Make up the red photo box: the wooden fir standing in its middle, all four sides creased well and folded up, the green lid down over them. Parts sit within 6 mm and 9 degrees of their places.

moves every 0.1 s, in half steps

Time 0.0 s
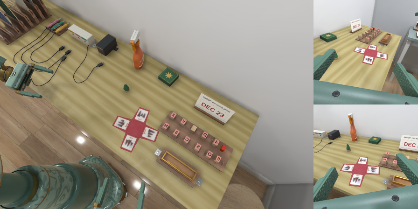C564 R479647253516524596598484488110e413593184 L387652348597521484482510402110e321597300

hold
hold
L504502499500502503500
L513504501501504504500
L521506502501504509500
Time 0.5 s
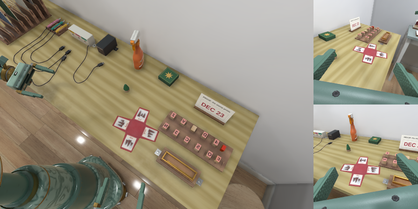C564 R479647253516524596598485488110e413593184 L389653348596523483480509402110e322597301

L527508503502506513500e502498510
L534510503504508517500e502498516
L541512506507510520500e505498521
L548514505509510523500e508498521
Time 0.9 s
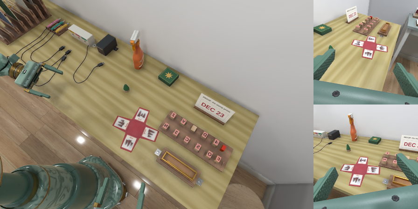C564 R479647253516524596598485488110e413593184 L396655349591536478473510404110e323597304

L550514509514510527500e510498525
L554514511518510526500e511496526
L559510515524508527500e511496529
L563506517530508525500e510494532
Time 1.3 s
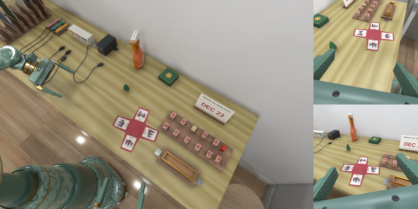C564 R479647253516524596598485488110e413593184 L408658352581555479464518408110e325596310

L568498520539508521500e511492534
L575488523549508517500e513490535
L579474525556510510500e513490535
L586458525563514500500e515488538
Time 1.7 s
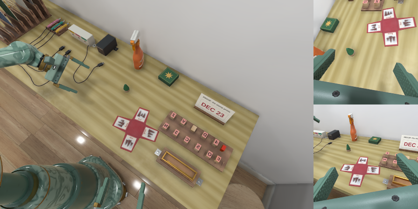C564 R479647253516524596598485488110e413593184 L425654357574568497455545423110e328594317

L590442520570518492500e515486538
L593426510575524484500e516484537
L594410495580532478500e516484537
L594398478583538471500e516484537
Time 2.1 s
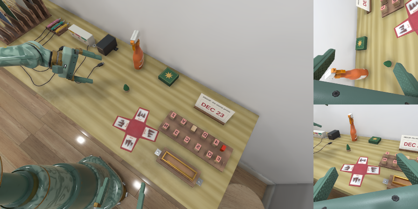C564 R479647253516524596598485488110e413593184 L444638357583553516453583469110e332591325

L591386456583544466500e518482539
L582380432587552463500e518478539
L572376408590558461500e520474539
L559378390592562457500
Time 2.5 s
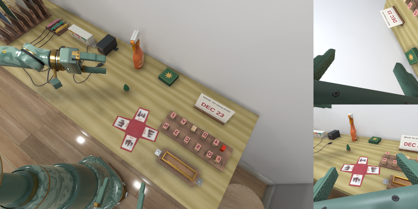C564 R479647253516524596598485488110e413593184 L459616344597525508474591531110e336587333

L542384380598566455500
L527392376606566452500e532468541
L514402380611564449500e536466538
L503416386617562447500e542462539
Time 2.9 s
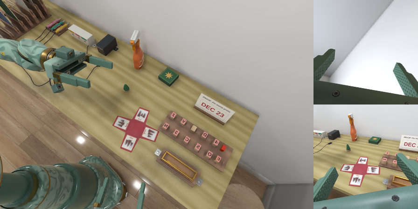C564 R479647253516524596598485488110e413593184 L466592316593498464534533588110e342581341

L495432399621558442500e545456539
L491452414621556439500e547456535
L485470430620556438500e547452533
L480490448617556440500e543450531
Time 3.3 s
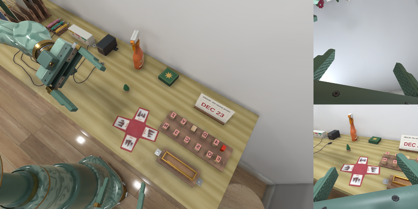C564 R480647253516524596598485488110e413593184 L463584298572509431560442555110e351571348

L480504465615556441500e542448529
L481518484610554445500e540448526
L485524503602554450500e535448522
L487528519597552457500e534446520
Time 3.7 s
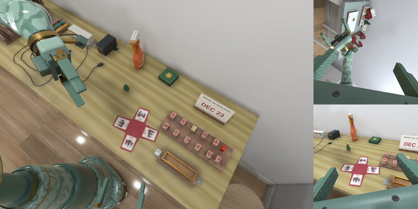C564 R479647253516524596598485488110e413593184 L459588296552543426535410472110e359561354

L491528536590550464500e529450516
L493524546583548469500e526454513
L498518556579544474500e524454513
L501512560573540478500e521454512
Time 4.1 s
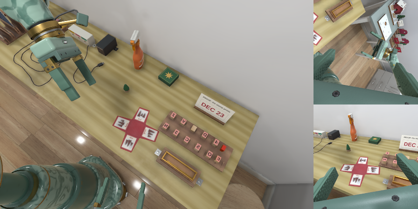C564 R480647253516524596598485488110e413593184 L458593306543572445498440420110e364551357

L504506561566536483500e519458509
L505500560561532486500e516464506
L506496554552526490500e513466505
L506492550543522492500e511472505
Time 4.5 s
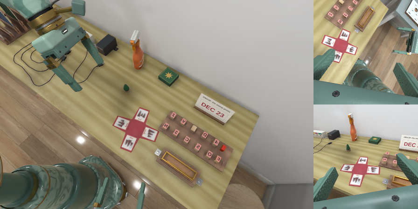C564 R480647253516524596598485488110e413593184 L459593319541586470475479406110e368543358

L506490543537518494500e510476503
L504492534529514496500e508480501
L503492525522510497500e506486501
L503494518513506498500e503492500
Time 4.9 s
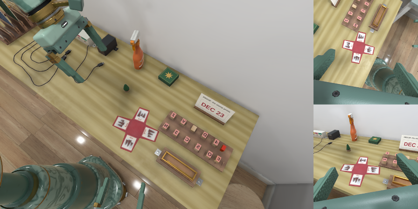C564 R480647253516524596598485488110e413593184 L460591325541590483465498406110e369539359

L501496509507502500500e504496499
hold
hold
hold
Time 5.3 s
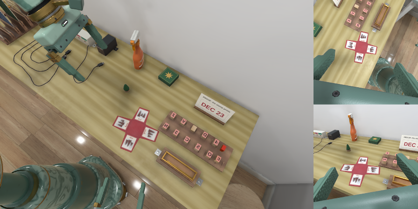C564 R480647253516524596598485488110e413593184 L460591326541590485465500406110e370538359

R500486514496492498460 L497500500500500500460
R503472532489484495460 L496500498499500498460
R506460547484476494460 L499500498499500498460
R508452556481470494460 L500500500500500500460
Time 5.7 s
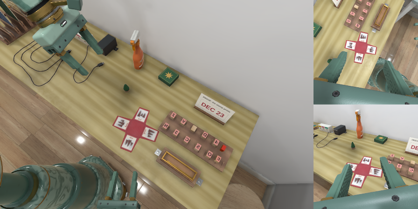C564 R480641261504532595598481502039e417593181 L460591326541590484465500406055e369539359

R508448560480466492467 L500498500500500500460
R508446560480466492500 L502498499500500500460
R507446559480466492500e589494501
R507446559480466492500 L499500498
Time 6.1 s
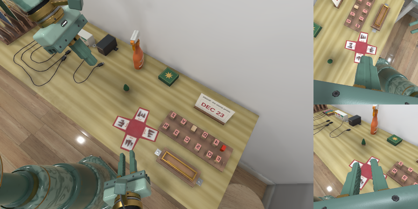C564 R482630273484546587593478529020e434591179 L460591326541590484465500406000e369539359

R507448559480468492500
R509446557480468492500
R509446557481466494500
R510446556481466494500
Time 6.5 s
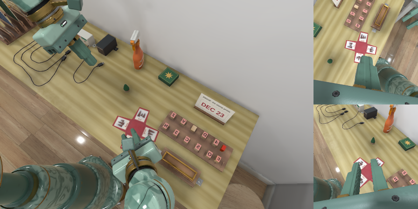C564 R484619285467559574582480553020e456588185 L460591326541590484465500406000e369539359

R510446556480468492500e597468571
R510444556480468492500e588464583
R509446555480468492500e581458590
R509444555480466492500e573452597
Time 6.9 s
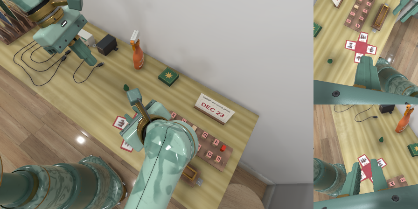C564 R486608297456572554566485573020e475580202 L460591326541590484465500406000e369539359

R509444555480466492500
R512442555480468492500
R514442554480468492500
R512444552481468491500
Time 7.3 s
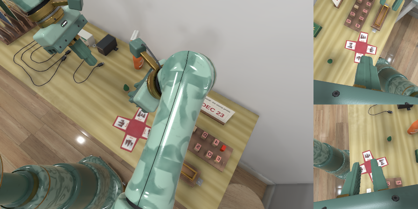C564 R489597308449580531546495588020e487568223 L460591326541590484465500406000e369539359

R509452545485474493500
R506464533489482495500
R503480518493490497500
hold
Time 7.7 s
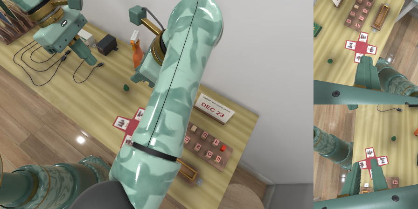C564 R490591315449584519536500593020e489557239 L460591326541590484465500406000e369539359

hold
R500500497502500499500
R499500498
hold
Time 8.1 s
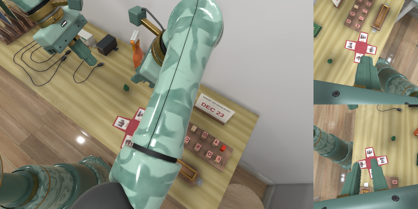C564 R490591314449584520536500593020e489557239 L460591326541590484465500406000e369539359

hold
R499502498 L500502500
R499508498e503504498 L499508498e500508500
R500516500e508506497 L499516498e500514500
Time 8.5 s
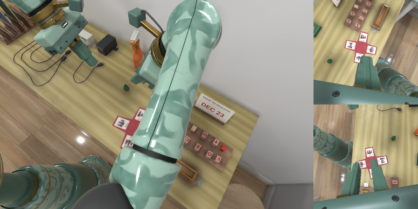C564 R490592314449584520535500593020e489557238 L460592326541590484465500406000e369539359

R500522500e511512495 L497524500e501522502
R500528500e509518496 L500528500e501528502
R500534500e509526496 L500534500e501534502
R500538500e508532497 L500538500e501540502
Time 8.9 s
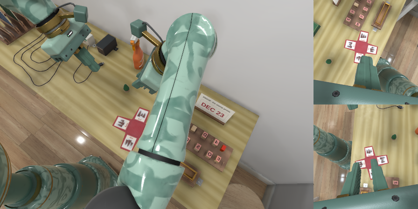C564 R490599314449584520536500593020e491561237 L460599326541590484465500406000e369545359

R499546498e507538495 L497548500e500546500
R499552498e505540497 L499552498e502548499
R499554498e503540498 L499554498e502548499
R499548498e503538498 L499548498e502544499
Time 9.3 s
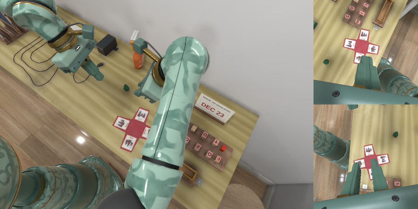C564 R490610314449584520535500593020e492569237 L460610326541590484465500406000e369555359

R500540500e503536498 L500540500e500540500
R500538500e504536499 L500538500e501540502
R499544498e504540499 L499544498e500544500
R499542498e503538498 L499542498e500542500
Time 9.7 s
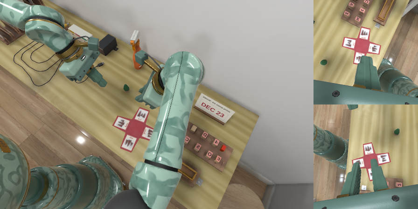C564 R490619314449584520536500593020e493577236 L460620326541590484465500406000e369564359

R499538498e502536499 L500538500e501538502
R500536500e503534500 L498536501e501536502
R500538500e503536500 L497538500e501540502
R500538500e504536499 L499538498e501540502
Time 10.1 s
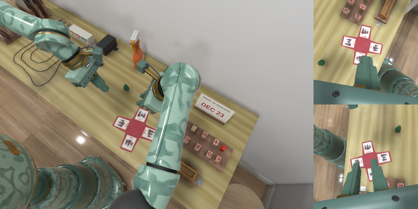C564 R490627314449584520536500593020e493585236 L460628326541590484465500406000e369572359

R497542500e504540499 L500542500e503542500
R499546498e502542499 L500546500e501544502
R499540498e503538500 L499540498e501540502
R499536498e504536499 L499536498e501538502
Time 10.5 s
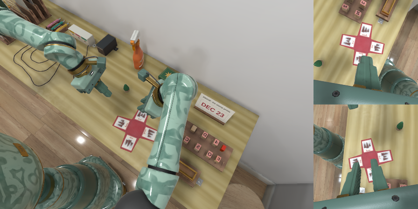C564 R490636314449584520535500594020e494593236 L460637326541590484465500407000e369581360

R499538498e504538499 L499538498e501540502
R500542500e503540500 L500540500e501542502
R500540500e503538500 L500540500e501540502
R500536500e504534499 L500536500e502538503
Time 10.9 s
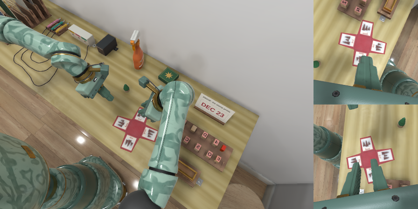C564 R490645314449584520536500593020e494601236 L460645326541590484465500407000e370589360

R500536500e506536498 L497536500e502538503
R499542498e504540499 L497542500e502542503
R499540498e504540499 L499542498e502542503
R500540500e504538499 L500542500e504542502
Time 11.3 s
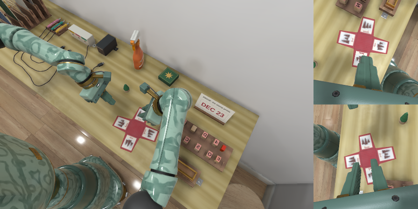C564 R490653314449584520536500593020e496609235 L460654326541590484465500406000e370598361

R500540500e504538499 L500540500e502542503
R499540498e504538499 L499540498e502540503
R499536498e504536499 L499536498e502538503
R499534498e507534500 L499534498e503536505
